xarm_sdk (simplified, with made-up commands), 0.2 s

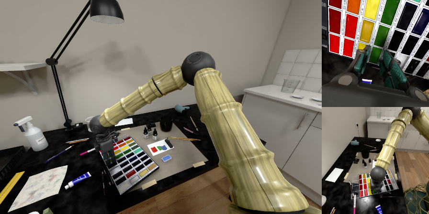R 669 93 35, 5 0 -100, -93 -37 -5, 35. Base. Camera 138 -30 561, 86 -29 -42, -32 -95 0
arm.set_servo_cartesian([669.3, 93.1, 34.8, -177.3, -1.0, -68.2])
arm.set_gripper_position(269)
base.move(0.0, 0.0, 0.0)

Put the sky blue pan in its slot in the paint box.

arm.set_servo_cartesian([668.9, 93.5, 34.7, -177.3, -1.1, -68.2])
base.move(0.1, 0.0, 0.0)
